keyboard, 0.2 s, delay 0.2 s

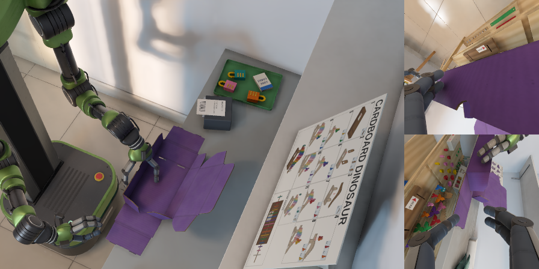R -311 1639 616, 93 22 30, 16 -96 22, 44, tips 0 -30 145, 12 30 147, -12 31 147. L -169 1658 808, 2 75 -66, 91 25 32, 100, tips 0 60 146, 12 -57 147, -12 -58 147. Base. Camera 2471, 3 85 52, 100 -4 0

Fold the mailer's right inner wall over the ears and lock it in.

R> d4 f35 s3 i2 e3 l4 x1 L> z4
